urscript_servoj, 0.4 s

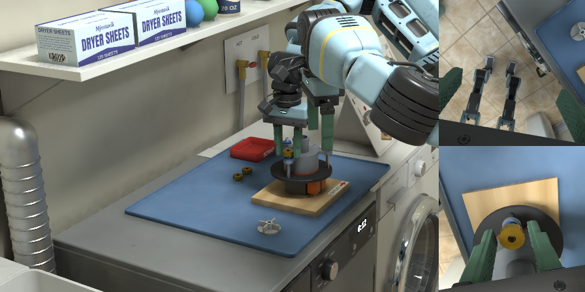R joints -4 137 20 116 -58 59 163, 438 -328 154, 0 0 -100, 81 -58 0, 37. L joints 141 9 -84 87 -65 100 -99, 432 -20 306, 0 0 -100, 0 -100 0, 110. Torso joints 419. Base. Camera 735 1301 794, -8 -93 -35, -99 10 -5
servoj([-0.0678, 2.3842, 0.3429, 2.0276, -1.0161, 1.0328, 2.8459]) # right
rq_move(170) # right
servoj([2.4561, 0.1506, -1.4741, 1.5114, -1.1365, 1.7479, -1.7198]) # left
rq_move(0) # left
set_torso([0.419])
set_base([0.000, 0.000, 0.0000])

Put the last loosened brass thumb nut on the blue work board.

servoj([-0.0825, 2.3493, 0.3793, 2.0279, -1.0481, 1.0668, 2.6768]) # right
rq_move(255) # right
servoj([2.4573, 0.1493, -1.4736, 1.5099, -1.1362, 1.7487, -1.7198]) # left
set_base([0.000, 0.000, -0.0001])
